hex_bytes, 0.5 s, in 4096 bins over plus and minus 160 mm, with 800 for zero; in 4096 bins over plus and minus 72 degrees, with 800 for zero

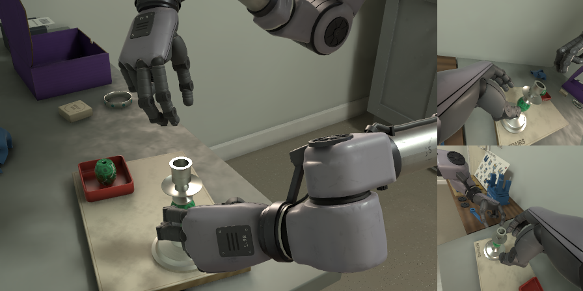R -57 330 645, 28 95 -12, -37 -1 -93, 48, tips 15 15 124, 23 78 125, 5 78 125, -11 40 66, -27 37 59. L -27 424 523, -28 51 82, 95 1 32, 45, tips 15 -17 124, 23 -77 125, 5 -77 125, -11 -40 66, -27 -38 60. Base. Camera 562, 0 52 85, 100 0 0

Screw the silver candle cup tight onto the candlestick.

76764C7147EE9318457E4800800800800800800800800800800800800800800800868802758800800800880800800800800800800800800800800800800800800800800800800
